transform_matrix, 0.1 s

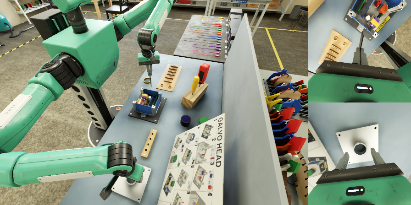R 516 -484 47, 0 1 -100, -100 0 0, 70. L 409 29 164, 0 0 -100, -89 -45 -1, 2. Base. Camera 669 -586 666, -24 61 -75, 94 33 -3
right matrix: -0.004 -1.000 0.002 0.516 -1.000 0.004 0.006 -0.484 -0.006 -0.002 -1.000 0.047; gripper: 0.070
left matrix: 0.452 -0.892 0.003 0.409 -0.892 -0.452 0.005 0.029 -0.003 -0.005 -1.000 0.164; gripper: 0.002
base: 0.000 0.000 0.000

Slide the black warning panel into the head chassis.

right matrix: -0.004 -1.000 0.002 0.516 -1.000 0.004 0.007 -0.484 -0.007 -0.002 -1.000 0.047
left matrix: 0.302 -0.953 0.003 0.399 -0.953 -0.302 0.002 -0.013 -0.001 -0.003 -1.000 0.169; gripper: 0.000
